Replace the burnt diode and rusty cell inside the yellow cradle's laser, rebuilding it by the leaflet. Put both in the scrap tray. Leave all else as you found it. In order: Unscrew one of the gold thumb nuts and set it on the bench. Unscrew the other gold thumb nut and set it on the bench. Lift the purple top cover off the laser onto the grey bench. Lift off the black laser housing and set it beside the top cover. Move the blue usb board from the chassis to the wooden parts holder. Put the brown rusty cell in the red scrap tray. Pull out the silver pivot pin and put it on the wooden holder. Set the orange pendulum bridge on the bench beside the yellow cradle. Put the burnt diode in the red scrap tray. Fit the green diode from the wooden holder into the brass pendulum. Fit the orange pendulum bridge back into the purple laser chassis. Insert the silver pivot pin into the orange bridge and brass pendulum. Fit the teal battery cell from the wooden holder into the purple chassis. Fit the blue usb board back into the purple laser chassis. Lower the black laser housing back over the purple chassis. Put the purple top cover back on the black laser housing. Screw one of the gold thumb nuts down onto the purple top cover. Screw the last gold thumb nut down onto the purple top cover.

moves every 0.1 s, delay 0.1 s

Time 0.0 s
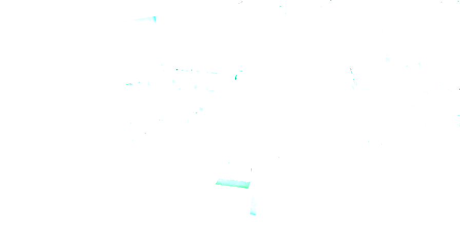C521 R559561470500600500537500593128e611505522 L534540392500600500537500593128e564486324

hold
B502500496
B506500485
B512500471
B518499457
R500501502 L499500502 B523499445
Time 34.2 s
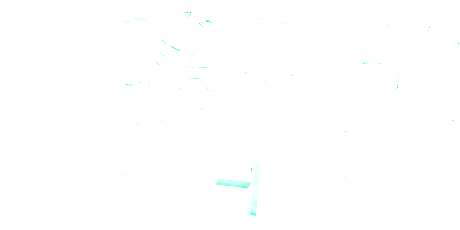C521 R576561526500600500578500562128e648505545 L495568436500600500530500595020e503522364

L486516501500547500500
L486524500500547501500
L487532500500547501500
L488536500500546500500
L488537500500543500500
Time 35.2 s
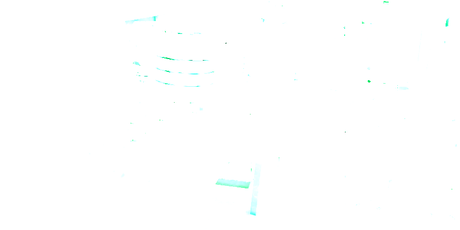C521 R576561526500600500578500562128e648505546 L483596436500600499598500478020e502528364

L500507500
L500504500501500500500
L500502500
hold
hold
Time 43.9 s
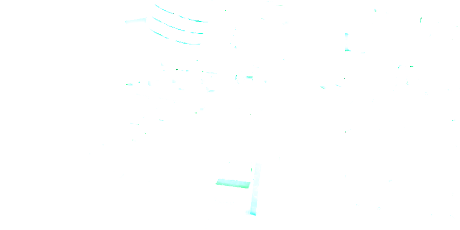C521 R576561526500600500578500562128e648505545 L512574449500600500522500598028e500514375

L500501500500558500500e500500500
L500500500500559500500
L500499500500559500500
L500500500500558500500
L500501500501558500500e500501500
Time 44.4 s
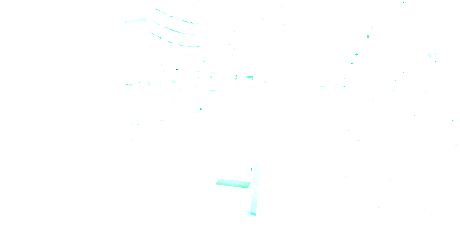C521 R576561526500600500578500562128e648505545 L512574449501600500597499523028e500515375

L500501500501558500500
L500500500500558501500
L500500500500559501500
L500500500500559500500e500500500
L500500500500558500500
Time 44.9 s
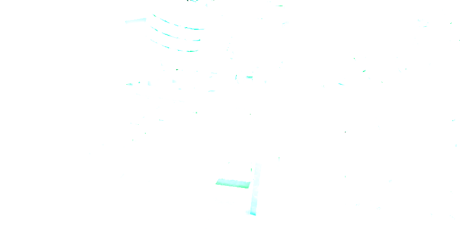C521 R576561526500600500578500562128e648505546 L512574449500600500563500422028e499517375

L500499500501558500500
L500500500501558500500
L500500500500558500500e499502500
L500500500500558501500
L500500500500558501500e500500500
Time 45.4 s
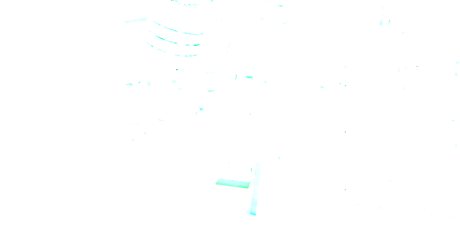C521 R576561526500600500578500562128e648505546 L512574449501600500458500409028e499518375

L500500500500559500500
L500500500500555499484
L500500500500534500500
hold
L500500500500502500500
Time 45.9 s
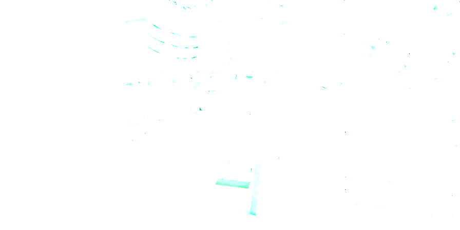C521 R576561526500600500578500562128e648505545 L512574449500600500402500483028e499519376

hold
hold
hold
hold
L500500500500475500500e501496498
L500500500500450500500
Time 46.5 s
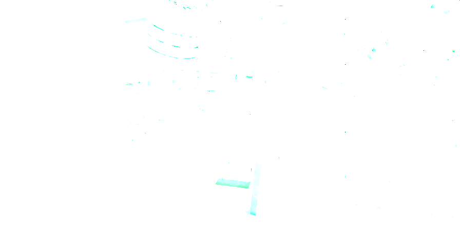C521 R576561526500600500578500562128e648505545 L512574449500600500402500479020e499519376

L500500500500442500500
L500500500500442500500
L500500500500442500500e501496498
L500500500500441500500
L500500500500441500500
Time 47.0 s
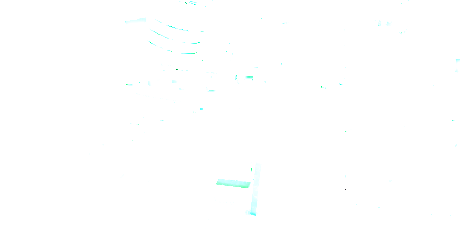C521 R576561526500600500578500562128e648505545 L512574449500600500475500403020e499517375

L499500500500442500500
L499500500500442500500e501497498
L499500500500441500500
L500500499500441500500
L500500499500442500500e501497499
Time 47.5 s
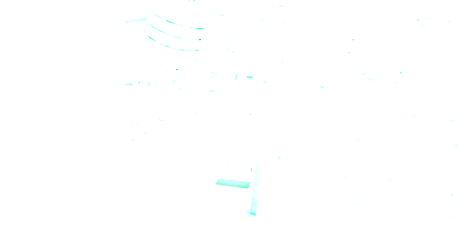C521 R576561526500600500578500562128e648505545 L512574449500600500576500435020e499516375

L500500499500442500500
L500500499499441500500
L500500499499441499500e501496500
L500500499500442499500
L500500499500442500500
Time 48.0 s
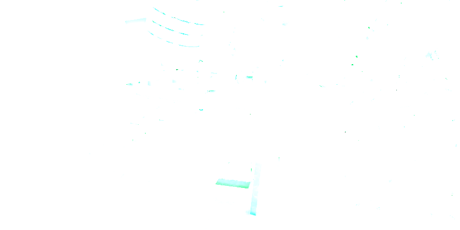C521 R576561526500600500578500562128e648505546 L512574449500600500591500540020e500515375

L500500499500442500500e501497500
L500500499500441499500
L500500499500441499500
L500500499500442499500e502495500
L500501499500442500500
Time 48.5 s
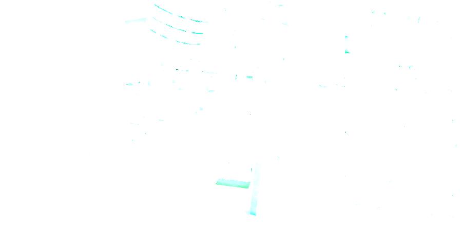C521 R576561526500600500578500562128e648505546 L512574449500600500504500600020e500514375

L500500499500441500500
L500500499500445500510
L500500500500467500508
L500500500500489500500
hold
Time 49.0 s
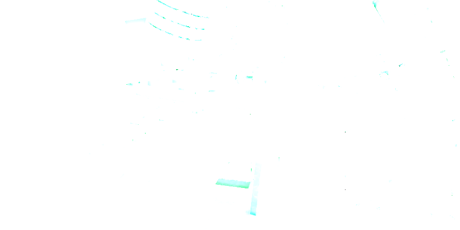C521 R576561526500600500578500562128e648505545 L512574449500600500427500568022e500512375

hold
L500500500
L500500500500504500500e501497499
L500500500500525500500e501497500
L500500500500547500500
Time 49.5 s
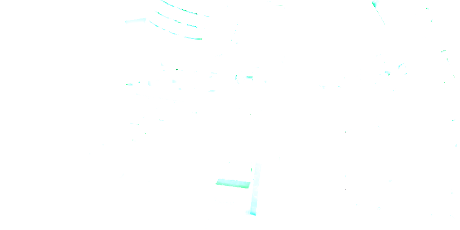C521 R576561526500600500578500562128e648505545 L512574449500600500432500573028e501512374

L500500500500556500500
L500500500500558500500
L500500500500559500500e499502500
L500500500500559500500
L500500500500558500500
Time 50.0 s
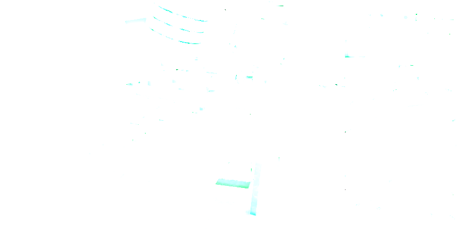C521 R576561526500600500578500563128e648505545 L512574449500600500533500594028e500513375

L500501500500558500500e500500500
L500500500500558500500
L500499500500558500500
L500500500500558500500
L500501500501559500500e500502500
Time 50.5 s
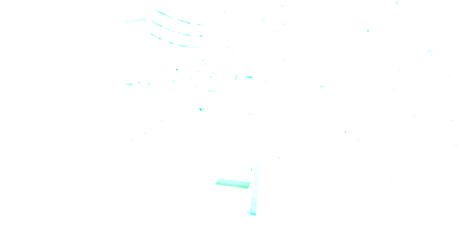C521 R576561526500600500578500562128e648505546 L512574449501600500599499512028e500515375

L500500500501559500500
L500499500500558501500
L500500500500558501500
L500501500500558500500e500500500
L500500500500558500500
